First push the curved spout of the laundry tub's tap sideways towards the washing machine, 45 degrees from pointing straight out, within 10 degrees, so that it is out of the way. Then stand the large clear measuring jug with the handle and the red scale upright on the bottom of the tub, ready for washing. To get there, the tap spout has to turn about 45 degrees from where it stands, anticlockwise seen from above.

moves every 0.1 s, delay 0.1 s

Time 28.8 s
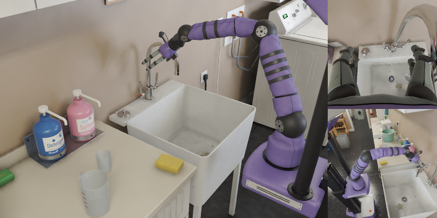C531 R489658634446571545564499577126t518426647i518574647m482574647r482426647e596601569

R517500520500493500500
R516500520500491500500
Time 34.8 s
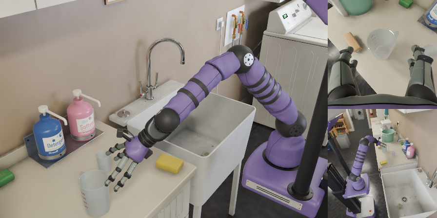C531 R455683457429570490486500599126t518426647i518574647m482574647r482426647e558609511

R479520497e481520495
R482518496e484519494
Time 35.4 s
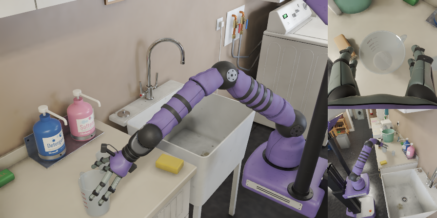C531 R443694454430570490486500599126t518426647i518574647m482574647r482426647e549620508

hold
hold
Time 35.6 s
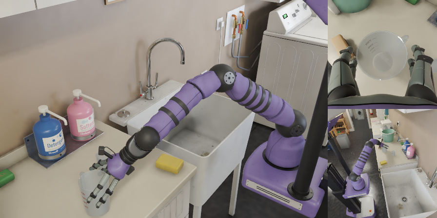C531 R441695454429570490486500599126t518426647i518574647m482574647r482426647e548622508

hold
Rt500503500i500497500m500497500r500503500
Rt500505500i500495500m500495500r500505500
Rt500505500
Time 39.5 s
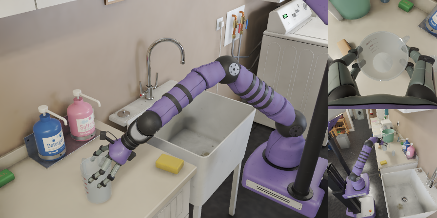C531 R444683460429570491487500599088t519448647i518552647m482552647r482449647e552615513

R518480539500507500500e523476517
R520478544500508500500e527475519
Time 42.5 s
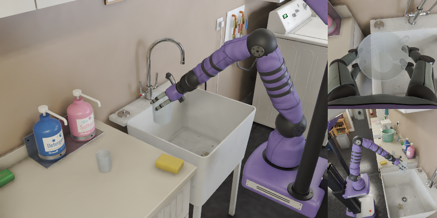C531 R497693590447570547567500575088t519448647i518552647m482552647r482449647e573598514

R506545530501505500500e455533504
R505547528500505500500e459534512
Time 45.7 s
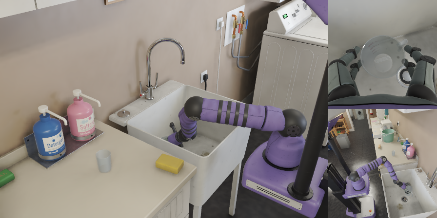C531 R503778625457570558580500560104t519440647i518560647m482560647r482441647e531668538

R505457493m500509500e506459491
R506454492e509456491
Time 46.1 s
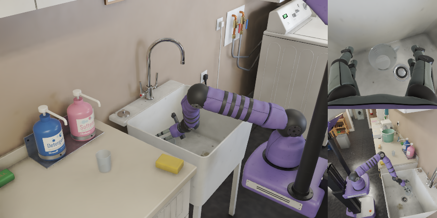C531 R505757621457570558580500560126t519426647i518574647m482574647r482426647e535645533

R508451490e519453489
R508452490e522454489
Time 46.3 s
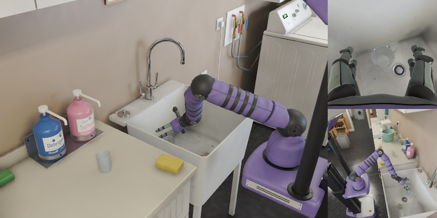C531 R506749619457570558580500560126t519426647i518574647m482574647r482426647e537640531

R507455490e524457490
R507460492e524463491
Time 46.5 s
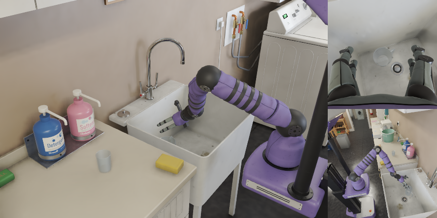C531 R509736616457570558580500560126t519426647i518574647m482574647r482426647e544625528

R504471494e519473494
R502481496e513483496
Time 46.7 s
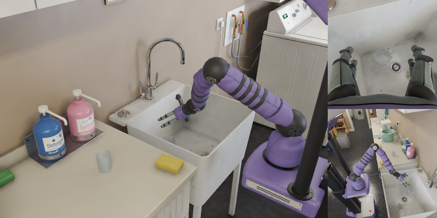C531 R510729615457570558580500560126t519426647i518574647m482574647r482426647e547621527

R501491498e506492498
Re501498499
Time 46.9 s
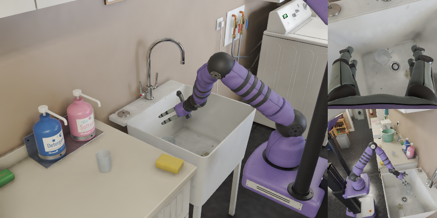C531 R510725614457570558580500560126t519426647i518574647m482574647r482426647e550617526

hold
R500500501
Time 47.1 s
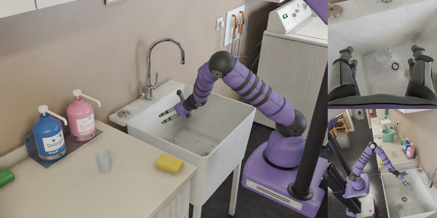C531 R511724614457570558580500560126t519426647i518574647m482574647r482426647e550617526

hold
hold
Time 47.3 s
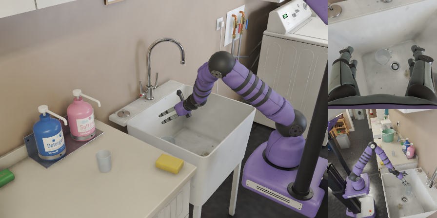C531 R511724614457570558580500560126t519426647i518574647m482574647r482426647e550617526

hold
hold
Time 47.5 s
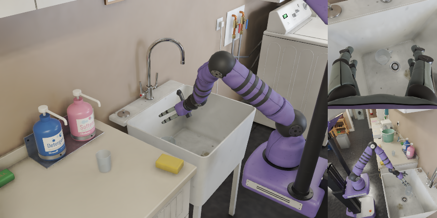C531 R511724614457570558580500560126t519426647i518574647m482574647r482426647e551617526

hold
hold
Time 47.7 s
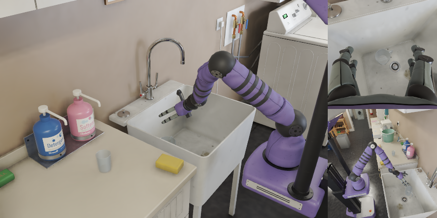C531 R510724614457570558580500560126t519426647i518574647m482574647r482426647e550617526

hold
hold
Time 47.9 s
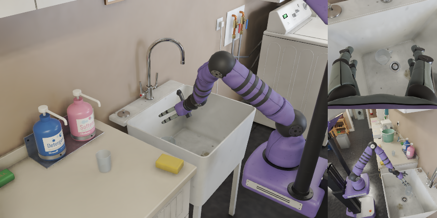C531 R510724614457570558580500560126t519426647i518574647m482574647r482426647e550617526

hold
hold
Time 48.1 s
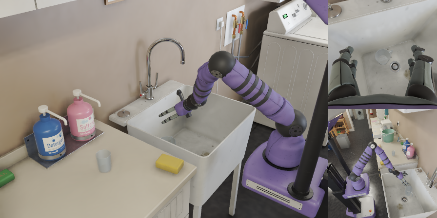C531 R510724614457570558580500560126t519426647i518574647m482574647r482426647e550617526

done
